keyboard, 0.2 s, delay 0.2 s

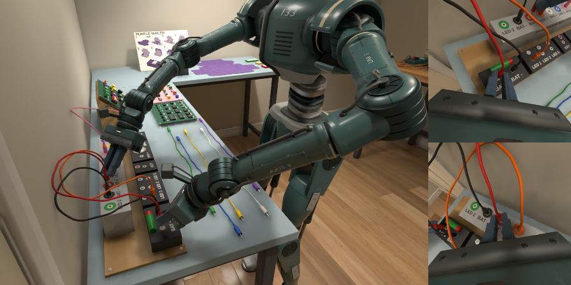R -284 424 616, -34 71 -62, -87 1 49, 11. L -118 464 487, -65 72 24, 33 -2 94, 11. Base. Camera 1365, 0 48 88, 100 0 0

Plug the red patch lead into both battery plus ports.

R> f6 w1 x11 L> f4 s1 x11
